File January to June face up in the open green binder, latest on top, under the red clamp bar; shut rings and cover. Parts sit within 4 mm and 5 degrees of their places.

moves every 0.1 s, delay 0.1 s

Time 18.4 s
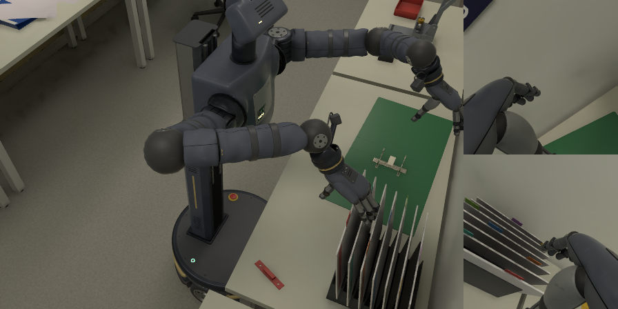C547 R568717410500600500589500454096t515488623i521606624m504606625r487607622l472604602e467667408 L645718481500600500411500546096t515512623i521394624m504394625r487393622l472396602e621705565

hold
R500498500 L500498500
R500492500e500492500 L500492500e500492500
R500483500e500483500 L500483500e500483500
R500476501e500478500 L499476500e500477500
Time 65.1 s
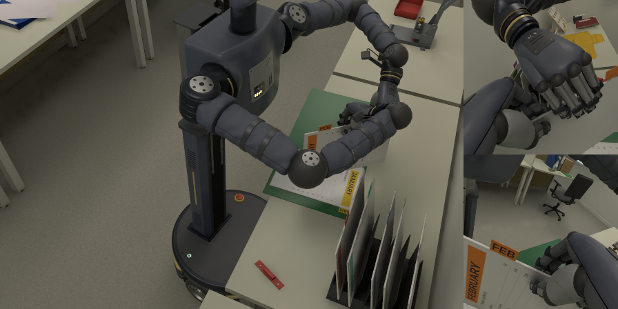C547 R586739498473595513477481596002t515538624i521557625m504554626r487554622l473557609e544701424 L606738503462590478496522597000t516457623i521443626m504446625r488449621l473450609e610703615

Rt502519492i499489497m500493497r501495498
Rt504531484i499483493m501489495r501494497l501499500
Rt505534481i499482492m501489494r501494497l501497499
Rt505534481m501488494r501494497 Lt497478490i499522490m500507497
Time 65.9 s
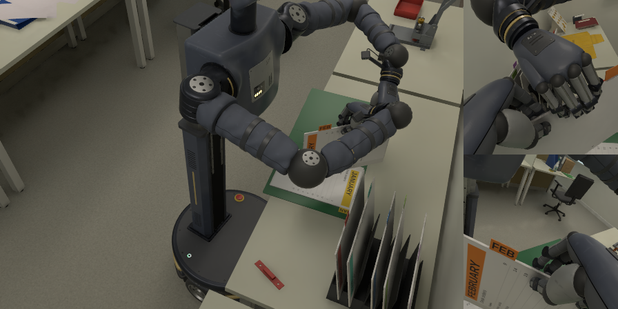C547 R586739498473596512477481595000t516540624i525554625m503552625r487552622l473553609e544701425 L606738503462590478497522597000t516458624i521442627m504445625r488448621l473450609e610703615

L505484502501499500500t500504499i499497499m500496499r500496500l500495500
R499499500500500500500i496482491l501498499 L508477505t499510501i500493499m500491500r500489501l499488500
R495499500499498500500 L511476510501498500500t499510501i501494499m501491500r500489500
R489498499497495499500 L514478516502496501500i501497499m500494500r500489499l500492500
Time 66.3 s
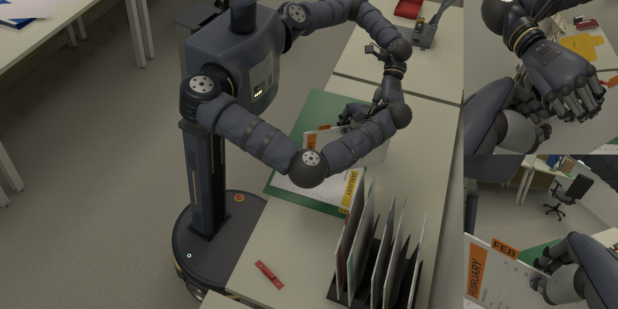C547 R586739498473596512477481595000t516541624i522554625m503552625r487552621l473552609e544701425 L608731504462590478496522597010t516463623i520437626m504439625r488442622l473443609e610701615

R479498499494490498500i500480491m502490495r500499500l499500500 L514484523504494501500m500499501r500496500l500494500
R471498499491485497500 L513492529505493501500i500502500r500500501
R466499499489480495500 L509503533505492501500m500502500r500502500
R464500499488477493500 L505512534505490501500t500501501
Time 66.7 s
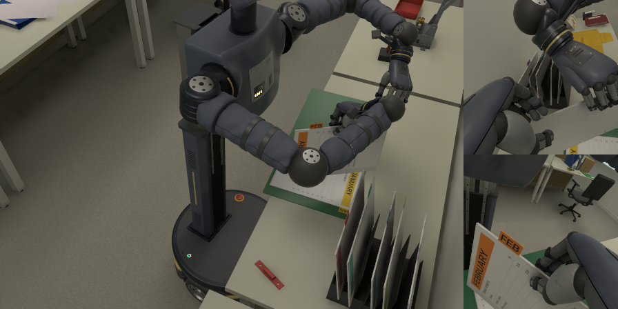C547 R580739497474596503466488593000t517541623i521555625m505552625r488549620l473551608e544697424 L614725511463590479489518598021t515470624i521434625m504434625r488432621l472434609e606696621

R468499498488475492500t501532482i497480490r501497499 L500523534506489502500
R474498498489475492500 L496532534507489502500
R482497498490474491500 L493539534508488502500
R489496497491474491500 L491542534508488502500
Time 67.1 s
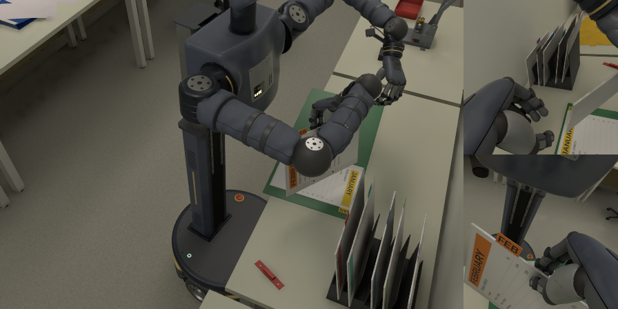C547 R565739495490597477433510573000t517541623i522555625m506552626r488550621l473551608e546690426 L615734528463591482472508596021t515471625i521436625m504435625r488434621l472432609e595687632

R495494497493474491500 L490543534507488502500e478482512
R500492496494474491500 L490542534507488501500
R505491496496474490500e504478510 L491541532507487501500
R509490495497473490500e501471508 L491542528508488502500
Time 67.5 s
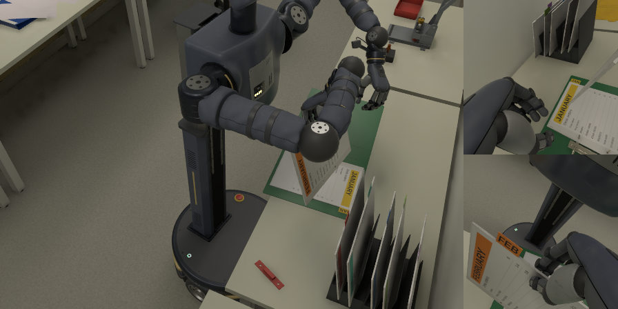C547 R563736493514593467413528541000t517541623i521555625m506552626r488550621l473551608e550683431 L612752543464592485455497589021t515471625i521436625m504435625r488434621l472432609e585679638

R512490494499473491500e499476505 L492541520507489502500
R515490494500473491500 L493538510506491501500
R517490494502473490500t500532482 L494536500505492501500
R519491493503473490500 L495534492505493501500
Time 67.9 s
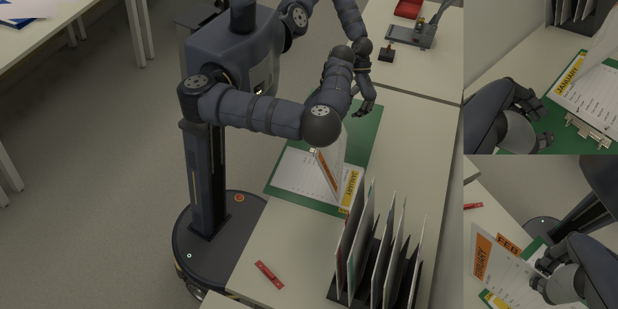C547 R569732492539589475409541503000t517541624i521554625m506552626r488550621l473551608e549674433 L608770552464592488441488580021t515471625i521436625m504435625r488434621l472432609e586677637

R519492493505474490500 L495530490504494500500
R520494493506474490500 L496526491504494500500
R519497493507474489500 L498519493503495500500
R519500493509475489500 L499511495
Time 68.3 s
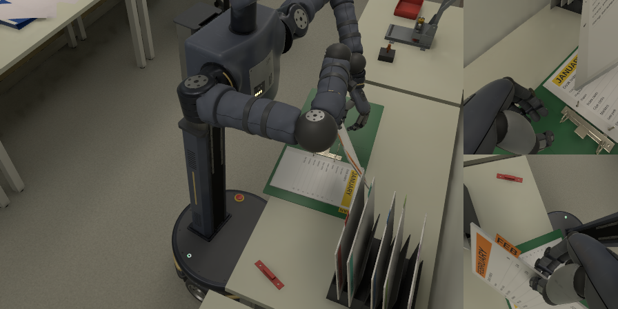C547 R577729490555583497419553476000t517541624i521554625m506552626r488550621l473551608e545673427 L606782549464593490435483574021t515471625i521436625m504435625r488434621l472432609e592686634

R518504493511476489500 L499505497
R515509493512477488500e476530470
R510517493514478487500e470540468 L500500500
R506525494516480486500
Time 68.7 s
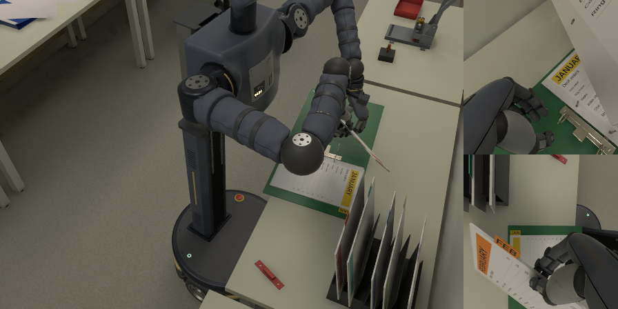C547 R587730488563570533444571457000t517540624i521554625m506552626r488550621l473551608e537682415 L605786547464593490433481571021t515471625i521436625m504435625r488434621l472432609e594689632

R499536495517483484500
R492545496517486483500
R484553498517490483500
R480558499516494483500
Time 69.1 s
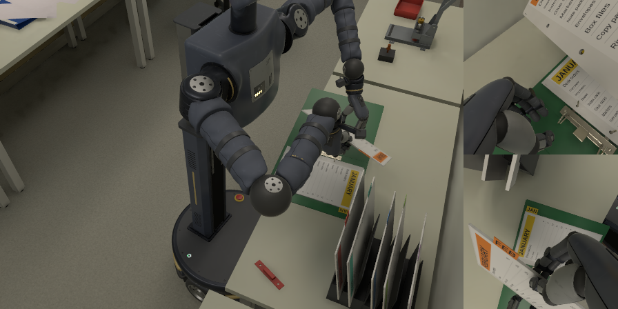C547 R587744487564544563473590465000t517540624i521554625m506552626r488550621l473551608e518703403 L606786547464593490433481572021t515471625i521436625m504435625r488434621l472432609e594689633

R477561501514496484500t499534481i498482491
R477560502511498485500e447542504
R481553502508500489500
R486543502506500493500t500534482i497484492
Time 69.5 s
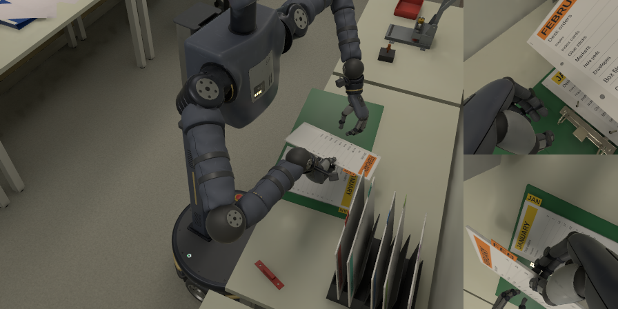C547 R579768487566515574498598482000t516539624i523553624m506552626r488550622l473551608e494724401 L606786547464593490433481572021t515471625i521436625m504435625r488434621l472432609e594689632

R492529502504500496500
R496517501
R499507500
hold
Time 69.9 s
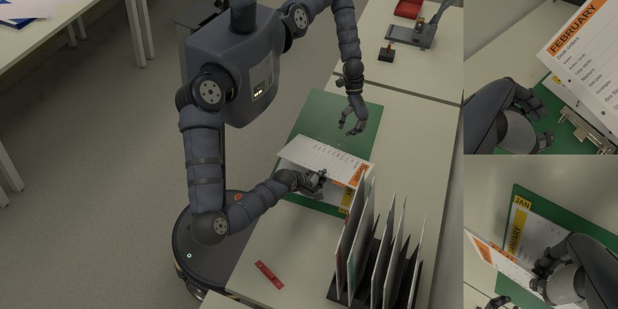C547 R575780488567506574505599487000t516539624i522553624m506552626r488551622l473551608e486732404 L606786547464593490433481572021t515471625i521436625m504435625r488434621l472432609e594689632

hold
R500501501501499500500
R500503502502496499500
R500506503502493499500
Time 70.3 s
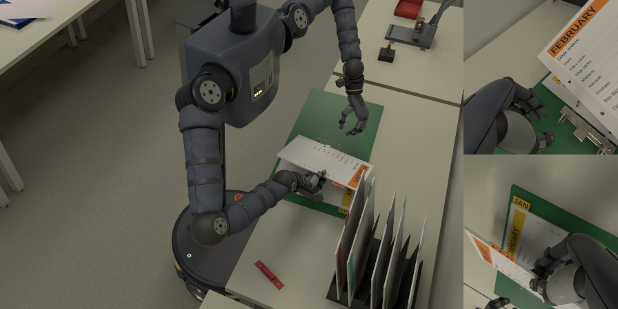C547 R575782488566506575505599488000t516539624i521553624m506552626r488550622l473551608e486732405 L606786547464593490433481572021t515471625i521436625m504435625r488434621l472432609e594689632

R500508503502492499500
R500509504502492500500
R500509502501493500500
R500510501501496499500
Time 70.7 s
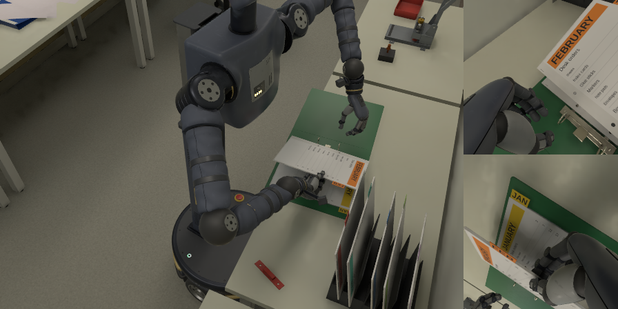C547 R575785490558503581507599491000t516539624i521552624m506552626r488550622l473551608e493727403 L606786547464593490433481572021t515471625i521436625m504435625r488434621l472432609e594689632

R500511500
R499511501t500535481i498485493m499489494
R499510500
R500508500
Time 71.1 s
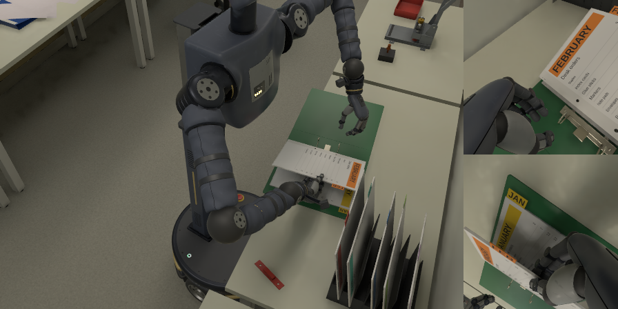C547 R575790490555502583509599492000t516539624i520553624m505552626r488550622l473551608e496726403 L606786547464593490433481572021t515471625i521436625m504435625r488434621l472432609e594689632

R500506500t502535481i502483492m501490495
R500503501
hold
Rt502535481i496486494
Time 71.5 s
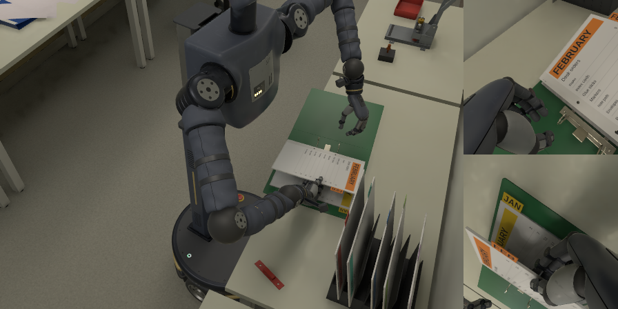C547 R575792490555502583509599492000t515539624i524552624m504552625r488551622l473551608e497727404 L606786547464593490433481572021t515471625i521436625m504435625r488434621l472432609e594689632

hold
hold
Ri498484493r500495498
hold
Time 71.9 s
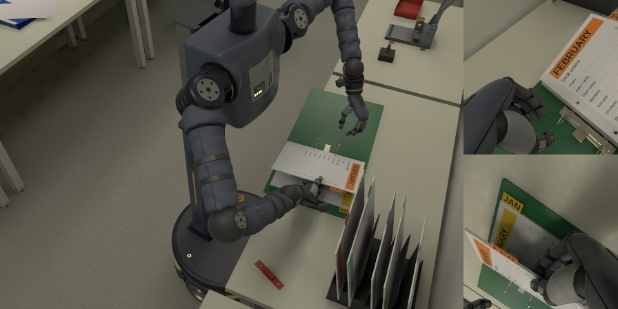C547 R575792490555502583509599492000t514539624i520553625m505552626r488551622l473551608e497727404 L606786547464593490433481572021t515471625i521436625m504435625r488434621l472432609e594689632

hold
Rt503535481i503483492
R499500499
R499500500501501500500
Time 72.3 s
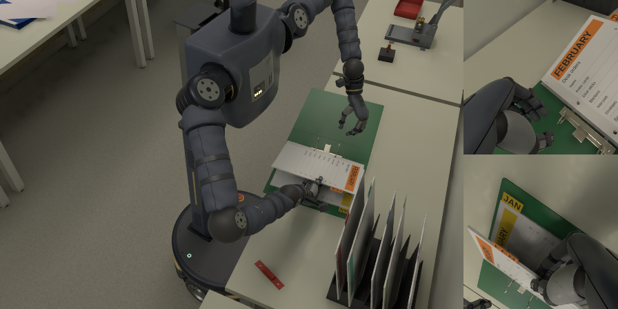C547 R575793490555502583509599491000t514539624i518553625m505552626r487550622l473551608e497728404 L606786547464593490433481572021t515471625i521436625m504435625r488434621l472432609e594689632

R499501500
Ri499484492
R499500500500500500500
hold
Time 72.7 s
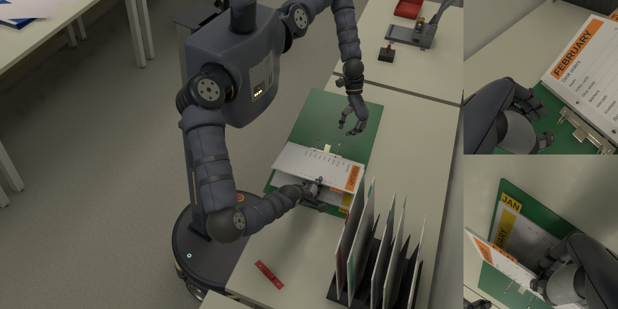C547 R574793490556502583508599491000t515539624i521553625m505552625r487550622l473551608e496728404 L606786547464593490433481572021t515471625i521436625m504435625r488434621l472432609e594689632

hold
hold
R500502499
R501506498499499501500t501528487i499489495m500492496
R502510498495498503500t500510497i499496499m500497499r500499500
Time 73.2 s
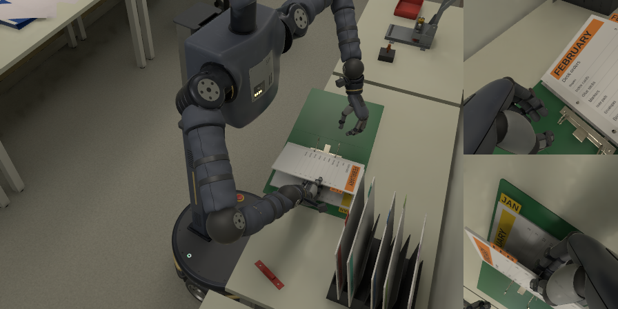C547 R574794490556503583508599491000t515539624i521553625m505552625r487550622l473551608e496729404 L606786547464593490433481572021t515471625i521436625m504435625r488434621l472432609e594689632

R503512498491498505500t500499500i500501500m500501500r500501500l500501500e514497502
R501512499486497510500t500498500i500502500m500502500r500502500l500502500
R501509499482497513500t500497500i500503500m500503500r500504500l500504500 L500499499t500496499i500503500m500504500r500503500l500504500
R501506500479497515500t500496500i500504500m500504500r500504500l500505500 L500495492501500501500t500494499i500501500m500501500r500504500
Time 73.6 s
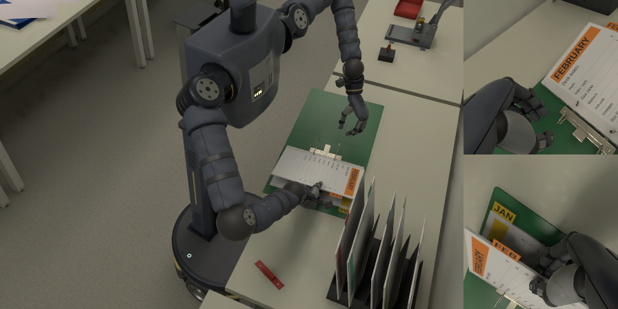C547 R575799489551522583498597475003t515537624i522555625m505554626r487552622l473553608e502727405 L606786547464593490433481572021t515471625i521436625m504435625r488434621l472433609e594689632

R501506499478497516500i500506500m500506500r500507500l499507500 L501491483501500502500t501485496i500506498m500503499
R500504498478496516500i500505500r501507499 L501483467501501503500t500498500i500501500m500501500r500502500
R500503496478496516500i500502500l499505500e544482517 L501476454501501503500t501492497i500505499m500503499
R498502493480497514500r500502500l500505501e538483517 L499471446501501503500t500506502i500499501m500501501
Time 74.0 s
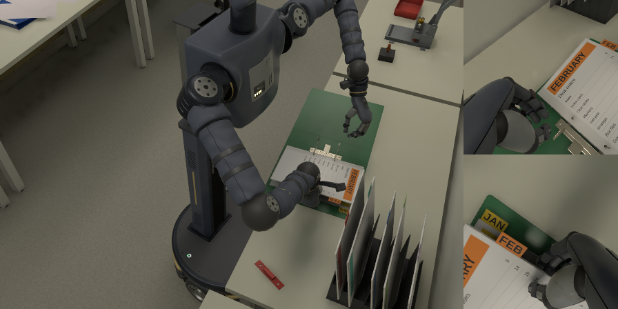C547 R575803488538558573479582446012t515533624i521561625m505560626r487560621l472561609e517722409 L606781537461592492434478572008t515462623i521439624m504438625r488438621l472436609e597693630

R497501490483498512500l501504501e528486514 L498469444501501503500t500499500i500501500m500501500
R494497487488498508500m499500499l501501500e515488506 L495467444501500503500t501493498i500503499m500502499
R493491485492500505500t500498500i499501500m499502499r500502500l500501500 L492465446501499502500t500504501i500499501m500500501e529522456
R488483483496504504500 L488464448501498501500m500499501e529515452
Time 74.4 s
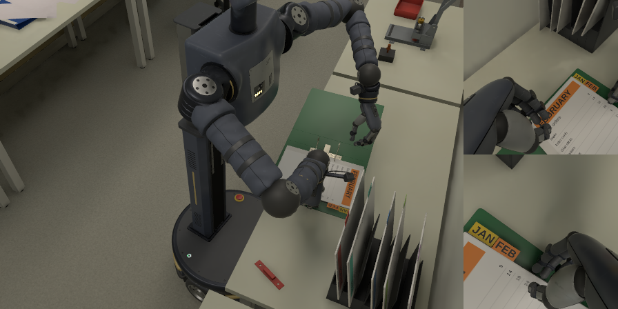C547 R572803483525577559470564429013t515533624i521561625m504561625r487561622l473564609e529716414 L604767514457590494435474572002t516459622i521442624m504441624r488439621l472436609e608706617

R482476481498508504500l500501500 L486463449501497500500m500499501e527513447
R473474475500515505500i500501500 L484462451500497499500e524510443
R465476470501521506500 L482461452500496499500
R460478468500525508500 L480461452499495498500
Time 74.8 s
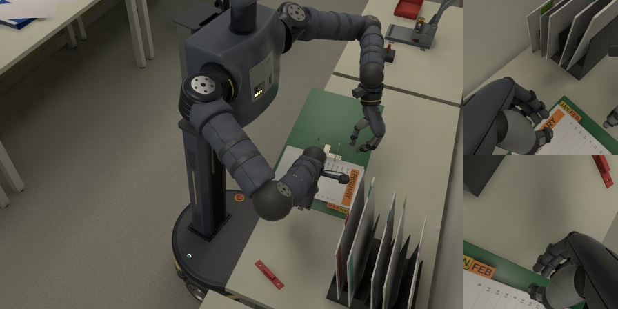C547 R565795475528580553458560432016t515531624i521562625m504563625r487563622l473565609e523709407 L599753495457590493433473569012t515467624i521439626m504439626r488439621l472436609e619711595

R460479467500526509500 L479462451499495497500
R463480467500526510500 L480464450498494496500
R467481468500526510500e459482483 L481467449498494496500
R472481469500526510500 L482472446497493495500
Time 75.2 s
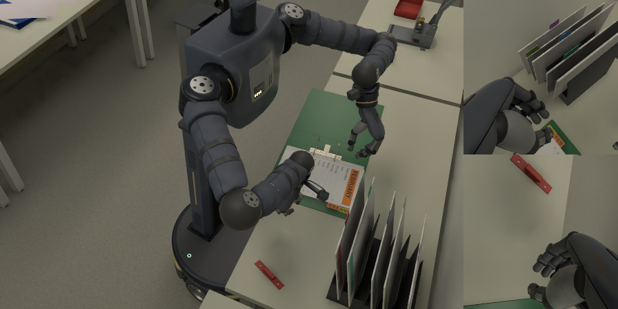C547 R547785459536585539426552458017t515531624i521563625m504563625r487563622l473565609e504703397 L589735471462592488426478563013t515467624i521439626m504439626r488439621l472436609e625710566

R477482469500527510500 L484478444496492494500e490483433
R483483470499527509500 L486485444495491493500e486484440
R488483471499526509500 L489491447495491493500e483489448
R492483473500526509500 L492496459495493494500e484493461
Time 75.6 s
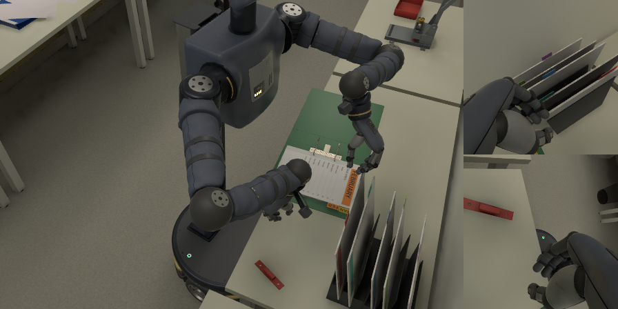C547 R538777445537590524409540491017t515531624i521563625m504563625r487563622l473565609e489696393 L583727447473594479417488554013t515467624i521439626m504439626r488439621l472436609e621703537

R494483474500526509500 L496499474496495496500
R492482475501526510500 L499500488
R490482476501526510500
R489482477501525510500
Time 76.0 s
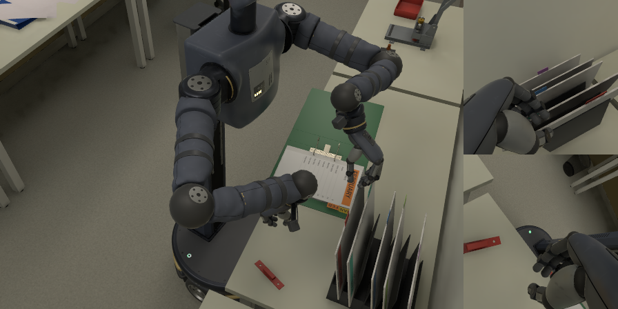C547 R534770433531594512408526528017t515531624i521563625m504563625r487563622l473565609e479692392 L581726437479594473413494550013t515467624i521439626m504439626r488439621l472436609e616701526

R489483479500523509500
R491487484500517506500
R495492490500511504500
R498496495
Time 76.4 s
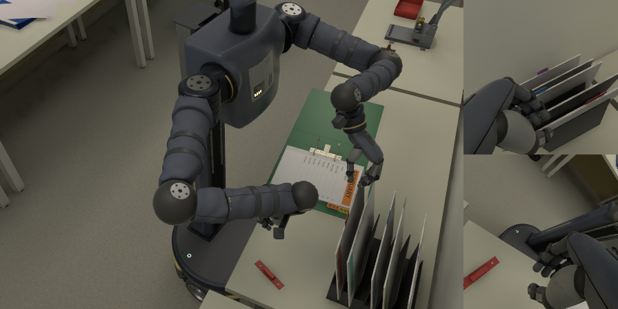C547 R529764425522597505418516554017t515531624i521563625m504563625r487563622l473565609e470690392 L581726437479594473413494550013t515467624i521439626m504439626r488439621l472436609e616701526

R500498499500502501500
hold
hold
L500505500
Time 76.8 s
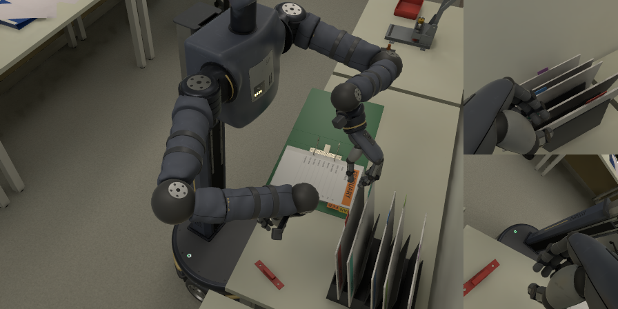C547 R529763424521598504419515557017t515531624i521563625m504563625r487563622l473565609e469690393 L582726437478594473413494550013t515467624i521439626m504439626r488439621l472436609e616701526

L501512499
L503520498
L504525497
L503526497
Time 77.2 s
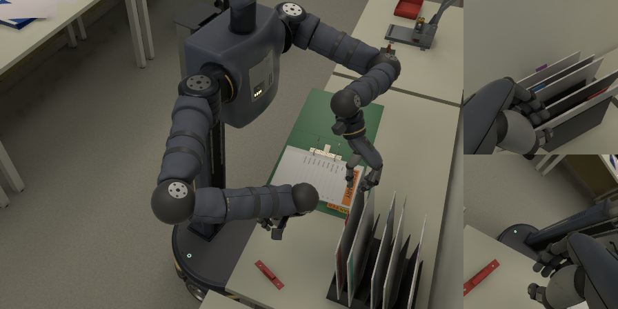C547 R529763424521598504419515557017t515531624i521563625m504563625r487563622l473565609e469690392 L582733436478594473413494550013t515467624i521439626m504439626r488439621l472436609e616704526

L502522498t500496500i500505500m500505500r500503500l500504500
L501515500t500495500i500506500r500504500
L500509501i500505500m500501500r500504500l500505500
L499505501500500500500t500496500i500500499m500499499r500504500l500505500e501499501
